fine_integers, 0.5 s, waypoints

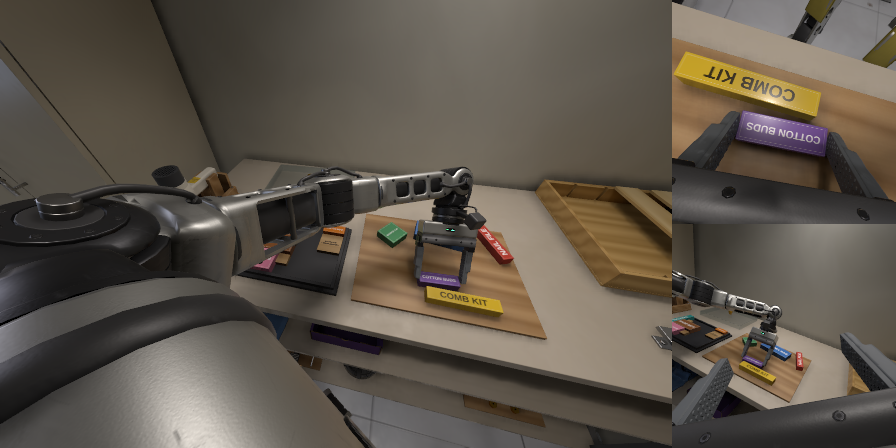R 283 -287 330, 60 80 -7, 74 -52 43, 110. L 471 71 37, -51 -34 -79, -55 84 -1, 87. Base. Head 42 44. Camera 101 55 473, 54 48 -69, 67 -74 0
28297,-28689,32996,-16187,-13168,-18896,11000,47050,7066,3715,7089,-23905,2551,8709,0,0,0,7322,7674

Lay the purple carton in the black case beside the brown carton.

28296,-28690,32998,-16187,-13168,-18896,11000,46281,9451,9437,6969,-23945,2517,8537,-15,-5,1,7299,7675
